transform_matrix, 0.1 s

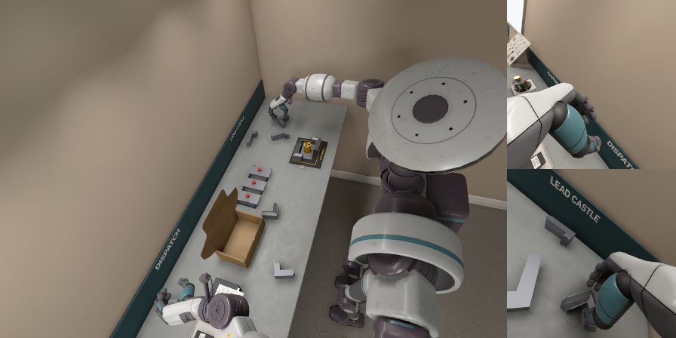R 649 -754 59, -9 -6 -99, 99 7 -10, 47, tips 21 24 153, 34 92 155, 9 92 154. L 609 431 363, 71 -44 -55, -53 -85 0, 36, tips 21 -30 153, 33 -86 154, 9 -86 154. Base. Camera 155 495 1204, 34 -54 -77, -92 -35 -17
right matrix: -0.075 0.993 -0.092 0.649 0.996 0.070 -0.064 -0.754 -0.057 -0.097 -0.994 0.059; gripper: 0.047; thumb: 0.021 0.024 0.153; index: 0.034 0.092 0.155; middle: 0.009 0.092 0.154
left matrix: 0.466 -0.531 0.708 0.609 -0.293 -0.848 -0.442 0.431 0.835 -0.001 -0.551 0.363; gripper: 0.036; thumb: 0.021 -0.030 0.153; index: 0.033 -0.086 0.154; middle: 0.009 -0.086 0.154
base: 0.000 0.000 0.000

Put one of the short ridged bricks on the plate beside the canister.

right matrix: -0.075 0.993 -0.093 0.649 0.996 0.069 -0.062 -0.754 -0.055 -0.097 -0.994 0.041
left matrix: 0.466 -0.531 0.708 0.610 -0.293 -0.848 -0.442 0.430 0.835 -0.001 -0.551 0.364; gripper: 0.035; index: 0.034 -0.086 0.154; middle: 0.009 -0.087 0.154
